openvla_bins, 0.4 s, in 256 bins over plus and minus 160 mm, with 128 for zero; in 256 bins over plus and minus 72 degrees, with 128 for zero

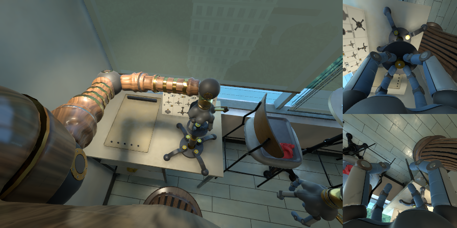R 557 397 663, 0 55 84, -95 -26 17, 80, tips 0 -50 179, 50 0 179, 0 50 179, -50 0 179. L 144 58 794, 0 55 84, 70 60 -39, 33, tips 0 27 178, 26 0 179, 0 -27 179, -27 0 179. Base. Camera 1902, 0 -55 -84

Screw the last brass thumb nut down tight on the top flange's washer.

128 128 128 128 128 128 104 128 128 128 128 128 128 128 128 128 128 128 128 128 129 128 129 154 167 13 128 122 127 124 128 128 128 132 128 133 128 128 128 128 128
